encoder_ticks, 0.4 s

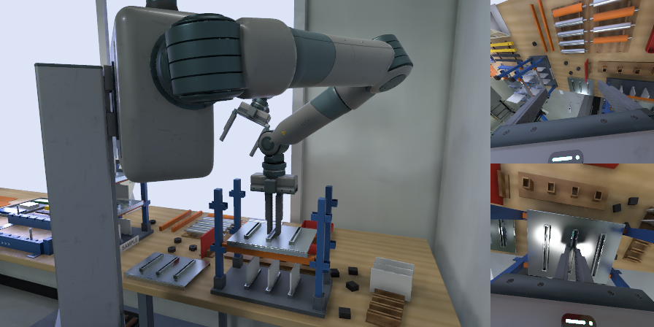R joints 96 -8 -123 114 -99 57 77, 371 105 988, 1 0 -100, 72 -70 1, 14. L joints -43 122 24 102 -59 92 -107, 415 501 1194, -51 2 -86, 65 -64 -41, 128. Torso joints 894. Base. Camera -71 -712 1342, 39 91 -17, 92 -40 0
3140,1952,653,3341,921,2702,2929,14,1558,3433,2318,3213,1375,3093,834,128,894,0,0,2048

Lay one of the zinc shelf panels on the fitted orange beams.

3127,1948,642,3331,908,2698,2932,0,1556,3433,2318,3213,1374,3091,834,128,895,0,0,2048
